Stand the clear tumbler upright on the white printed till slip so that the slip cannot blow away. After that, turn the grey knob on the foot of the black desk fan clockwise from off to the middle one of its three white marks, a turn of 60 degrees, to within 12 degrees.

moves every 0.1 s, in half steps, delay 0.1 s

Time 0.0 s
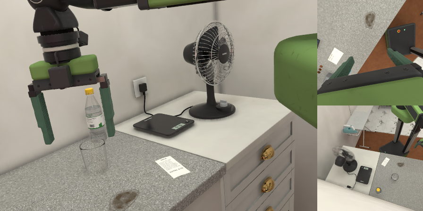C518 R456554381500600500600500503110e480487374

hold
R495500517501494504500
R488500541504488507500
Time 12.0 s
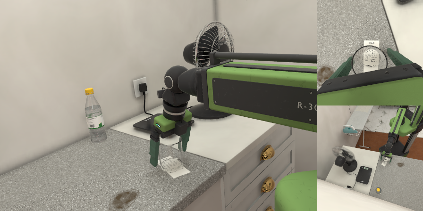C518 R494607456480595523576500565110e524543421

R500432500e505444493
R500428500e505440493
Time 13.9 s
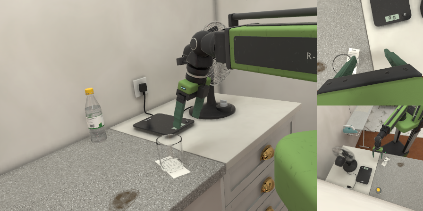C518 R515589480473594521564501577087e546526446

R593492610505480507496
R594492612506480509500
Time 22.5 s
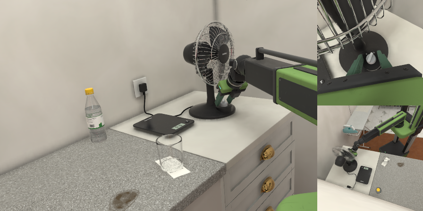C518 R557604559480572566596500529046e573555490

R508500468
R517502442498500500521
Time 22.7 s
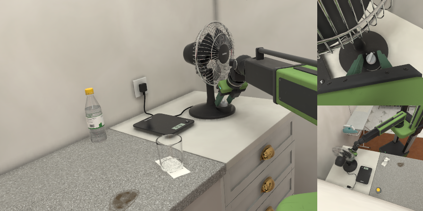C518 R557604558480572566596500529046e574555489

R526500417
R531500402500500500537
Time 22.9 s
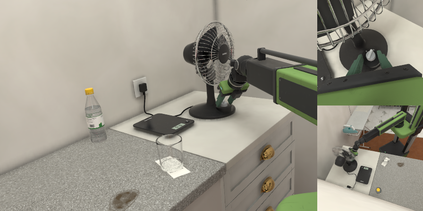C518 R558604554480572566596500529058e575555483

R534500393500500500500
R531500400500500500530
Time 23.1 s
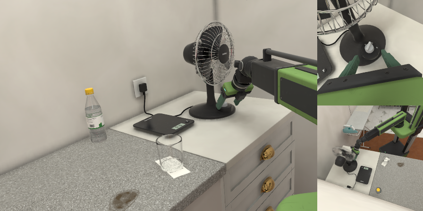C518 R561604545480572566596500529087e578555474

R526502417
R519502443
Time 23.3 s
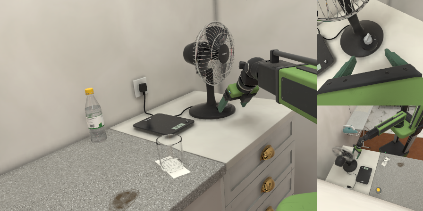C518 R563604537480572566596500529109e580555466

R510502469
R504502487
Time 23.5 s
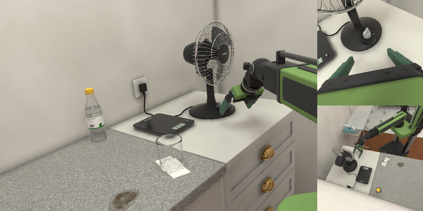C518 R565604532480572566596500529110e581555463

hold
hold
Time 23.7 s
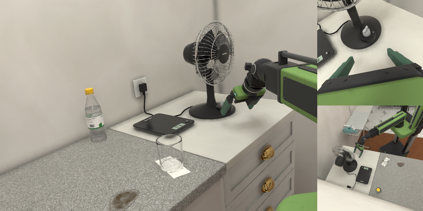C518 R565604532480572566596500529110e581555462

hold
hold
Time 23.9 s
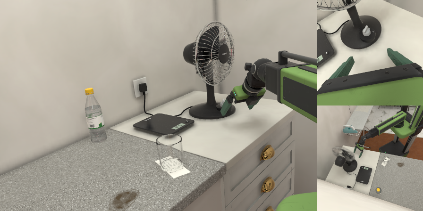C518 R565604532480572566596500529110e581555462

hold
hold
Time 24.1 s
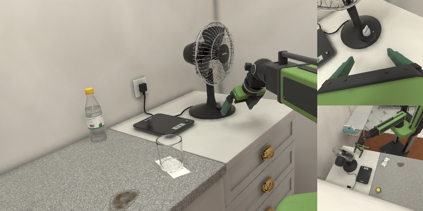C518 R565604532480572566596500529110e581555462

hold
hold
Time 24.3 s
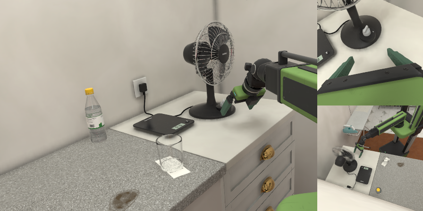C518 R565604532480572566596500529110e581555462

hold
hold
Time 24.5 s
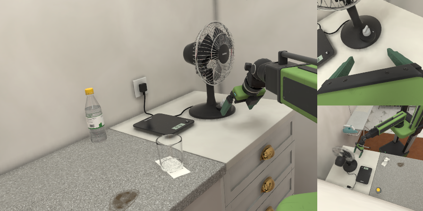C518 R565604532480572566596500529110e581555462

hold
hold
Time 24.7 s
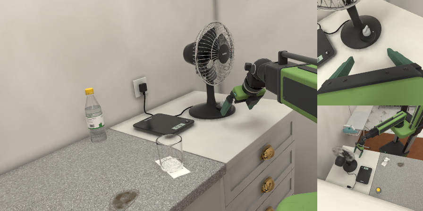C518 R565604532480572566596500529110e581555462

hold
hold
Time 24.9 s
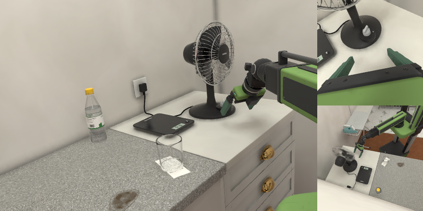C518 R565604532480572566596500529110e581555462

hold
hold
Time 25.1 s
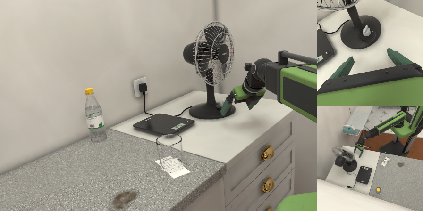C518 R565604532480572566596500529110e581555462

hold
hold
